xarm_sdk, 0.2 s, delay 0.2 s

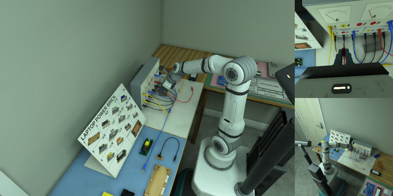R 488 -231 154, 50 -1 -87, -2 -100 0, 10. Base. Camera 225 673 965, 27 -68 -68, -94 -35 -1
arm.set_servo_cartesian([488.1, -231.4, 153.7, -180.0, -29.9, -1.0])
arm.set_gripper_position(75)
base.move(0.0, 0.0, 0.0)

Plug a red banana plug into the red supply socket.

arm.set_servo_cartesian([527.7, -232.7, 97.8, -179.8, -30.4, -2.1])
arm.set_gripper_position(0)
